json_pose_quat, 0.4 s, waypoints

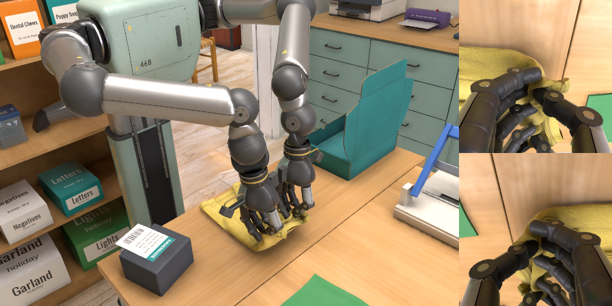R 635 -87 74, 8 12 -99, -100 0 -8, 0, tips 0 -5 142, 23 3 144, 0 12 147, -23 4 144. L 633 8 74, 7 -11 -99, 100 -1 7, 1, tips 0 6 142, 23 -3 144, 0 -13 147, -23 -2 144. Base. Camera 1128 -559 706, -67 52 -52, 65 76 -7
{"right": {"position": [0.635, -0.087, 0.074], "rotation": [0.071, -0.706, 0.704, 0.014], "gripper": 0.000, "thumb": [0.000, -0.005, 0.142], "index": [0.023, 0.003, 0.144], "middle": [0.000, 0.012, 0.147], "ring": [-0.023, 0.004, 0.144]}, "left": {"position": [0.633, 0.008, 0.074], "rotation": [0.066, 0.710, 0.701, -0.015], "gripper": 0.001, "thumb": [0.000, 0.006, 0.142], "index": [0.023, -0.003, 0.144], "middle": [0.000, -0.013, 0.147], "ring": [-0.023, -0.002, 0.144]}, "base": [0.000, 0.000, 0.000]}

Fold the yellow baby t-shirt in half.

{"right": {"position": [0.622, -0.087, 0.086], "rotation": [0.082, -0.706, 0.704, 0.007], "thumb": [0.000, 0.003, 0.138], "index": [0.023, 0.002, 0.143], "middle": [0.000, 0.001, 0.143], "ring": [-0.023, 0.002, 0.144]}, "left": {"position": [0.620, 0.008, 0.086], "rotation": [0.074, 0.710, 0.701, -0.010], "gripper": 0.000, "thumb": [0.000, -0.003, 0.138], "index": [0.023, 0.000, 0.143], "middle": [0.000, -0.001, 0.143], "ring": [-0.023, 0.001, 0.143]}}
